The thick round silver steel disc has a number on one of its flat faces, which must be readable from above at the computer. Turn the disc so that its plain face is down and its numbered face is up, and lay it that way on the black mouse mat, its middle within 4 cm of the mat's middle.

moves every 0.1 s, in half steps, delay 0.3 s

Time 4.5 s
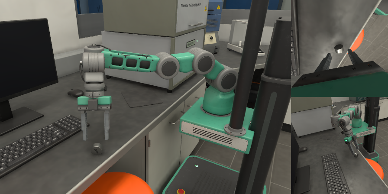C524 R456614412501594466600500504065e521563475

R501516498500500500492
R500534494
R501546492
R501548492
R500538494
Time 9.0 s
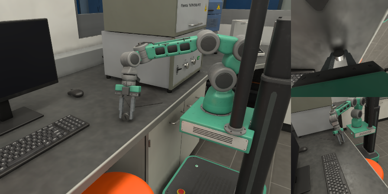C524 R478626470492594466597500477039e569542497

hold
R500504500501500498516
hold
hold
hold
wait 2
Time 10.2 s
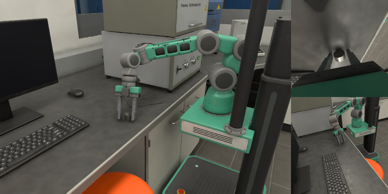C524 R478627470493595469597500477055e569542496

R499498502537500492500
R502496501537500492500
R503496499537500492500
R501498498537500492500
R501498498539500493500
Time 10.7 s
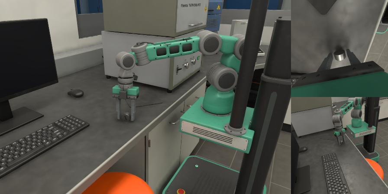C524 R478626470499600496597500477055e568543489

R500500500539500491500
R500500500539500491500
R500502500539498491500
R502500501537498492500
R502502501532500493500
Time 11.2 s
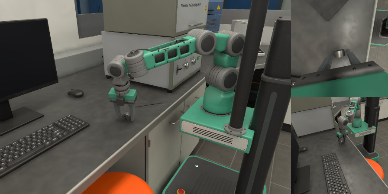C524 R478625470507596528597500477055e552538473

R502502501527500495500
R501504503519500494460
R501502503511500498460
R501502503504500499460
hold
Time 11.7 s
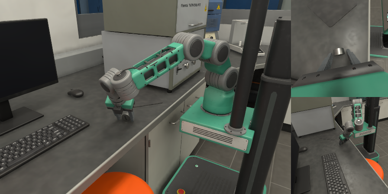C524 R478625469512584553597500478055e538541457

hold
R499500502500500500460
R499498502500500500461
hold
hold
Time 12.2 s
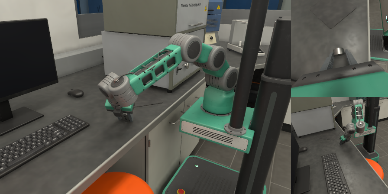C524 R478626470513582556597500478039e538541456

hold
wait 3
R503482510498504499500
R505468521496508501500e511458523
R506466530486516503500e522440546
R507472532478524507500e531434562
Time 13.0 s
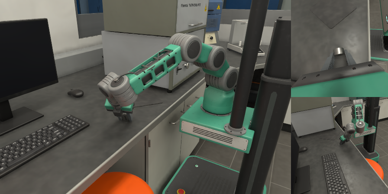C524 R478625470513582555597500478039e538539457

R509476535475530510500e539432574
R509478535475530510500
R509482535476530513500
R506486536476530515500
R506486536477530515500
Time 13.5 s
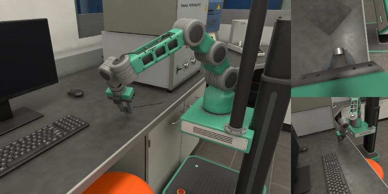C524 R480618478517591539591500459039e545523473

R507486539477530515500
R507490539479528518500
R507490539481528518500
R507492539481530518500
R507492539480530520500
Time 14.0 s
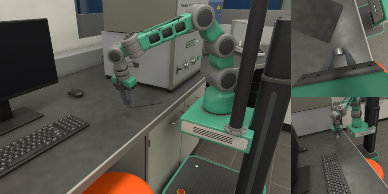C524 R482615488512598515576500435039e560514489

R507494541482530521500
R507494541485530522500
R508496541488528521500
R508496541487528523500
R508496541489530524500
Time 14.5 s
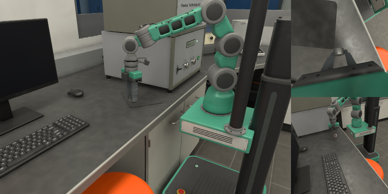C524 R483614499495600496556500417039e574510496

R508498541489530524500
R508498541491528524500
R508500541493530525500
R509500539495530526500
R510502542497530526500
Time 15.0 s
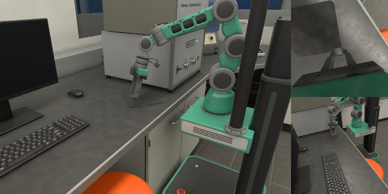C524 R486613510471595490532500405039e587508495

R510504542497530526500
R510504542499530525500
R511506540501528526500
R511506540501528526500
R511510540503530527500
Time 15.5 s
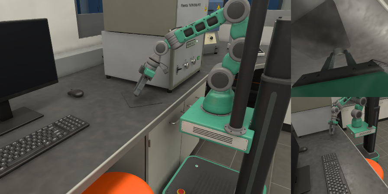C524 R488614521447585497504500400039e598509490

R509512539506530525500
R510514536506530525500
R509516535506528524500
R509526533507526522500
R507530528507520517500
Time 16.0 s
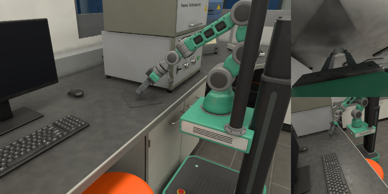C524 R490617531430569516478500403039e603512487

R507528517505512510500
R502522505
R502512501
hold
hold
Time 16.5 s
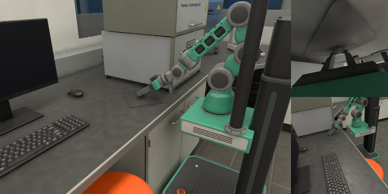C524 R492624538424557532461500408039e597513491

R500506500499500497514
hold
hold
hold
hold
hold
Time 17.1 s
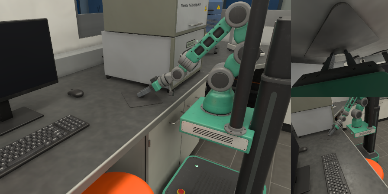C524 R492624538425557533460500408039e597513491

hold
hold
R503490499499500497540
R505474498498500495540
R508454495495500490539e561506471
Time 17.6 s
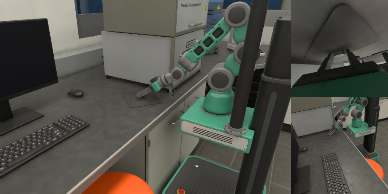C524 R492625538425558532461500408053e597513491

R512436491492500482500e577510464
R517422489491500478500e574510465
R519416490491498478500
R516426491490500480500
R511444493493500483500e515492495
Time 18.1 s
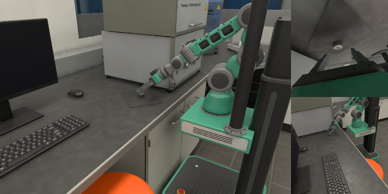C524 R495611537432567529461500408097e612515484

R506466496496500488500
hold
R500498500
hold
hold
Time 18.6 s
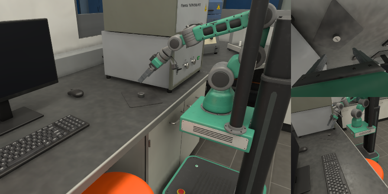C524 R498599535441577525461500408100e618514482

hold
hold
hold
hold
hold
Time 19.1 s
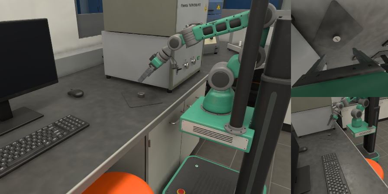C524 R498598535441577525461500408100e618514482

hold
hold
hold
hold
hold
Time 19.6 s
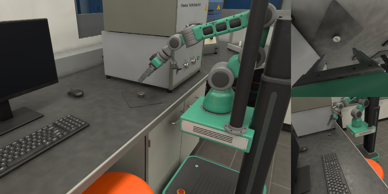C524 R498599535441577525461500408100e618514482

done
